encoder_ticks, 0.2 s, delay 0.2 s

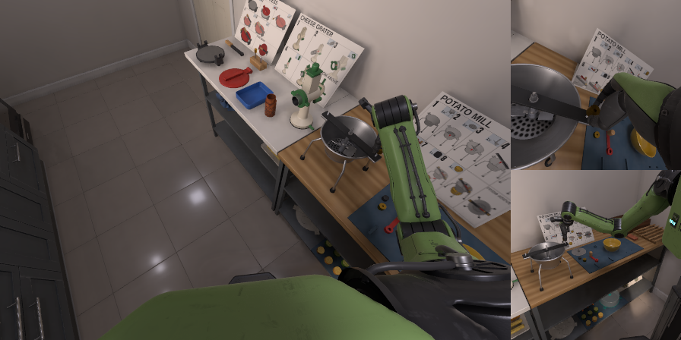R joints 18 36 101 -107 68, 487 -450 1096, 0 0 -100, 24 -97 0, 10, tips 15 30 124, 15 65 125, 6 45 63, -10 43 55. Torso joints 893. Base. Camera 118 -7 1633, 52 -5 -85, -10 -99 0
2254,2455,3201,825,2823,10,15,30,124,15,65,125,6,45,63,-10,43,55,893,0,0,2048

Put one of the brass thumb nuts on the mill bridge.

2238,2454,3196,852,2827,0,17,43,120,17,52,121,6,45,63,-10,43,55,893,0,0,2048
